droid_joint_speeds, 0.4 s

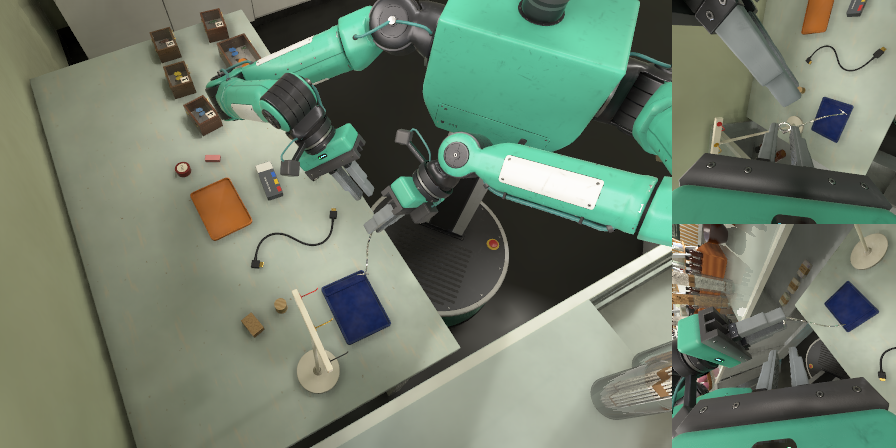R joints 45 54 -19 132 -75 87 53, 426 -180 395, 8 70 -71, 27 -70 -66, 16. L joints 116 13 -104 121 -114 53 -3, 469 -134 367, 45 -49 -75, -63 42 -65, 18. Torso joints 670. Camera 853 -46 1104, -43 -19 -88, -41 91 1

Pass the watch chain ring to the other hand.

[0.05, -0.09, -0.10, -0.05, -0.09, 0.00, 0.00, 0.86, 0.06, 0.03, 0.03, 0.04, -0.03, -0.01, 0.04, 0.86, -0.001]
